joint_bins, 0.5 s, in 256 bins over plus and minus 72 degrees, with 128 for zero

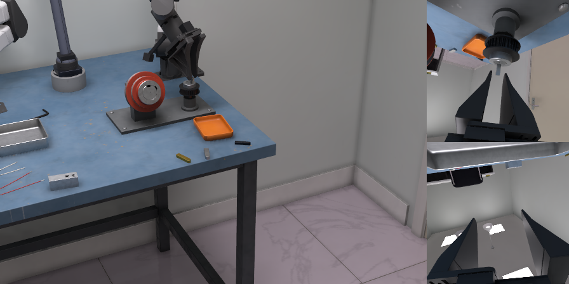R joints -46 -75 169 16 30 -20, 273 -318 117, 95 27 -17, -28 96 -5, 75. L joints 25 -26 134 39 123 39, 320 253 110, 64 29 -71, -41 91 0, 20. Camera 1924 -452 867, -79 38 -48, 44 90 -1

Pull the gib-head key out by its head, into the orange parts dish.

128 128 128 128 128 128 255 128 128 130 126 127 127 14
